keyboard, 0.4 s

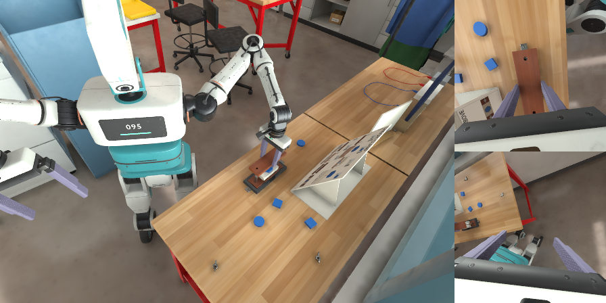R -400 554 303, 25 97 7, -91 26 -32, 128. L 216 828 687, 0 100 1, -67 -1 74, 57. Base. Camera 948, 3 75 66, 100 -4 0

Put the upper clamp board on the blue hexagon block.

L> d6 f11 s1 x10
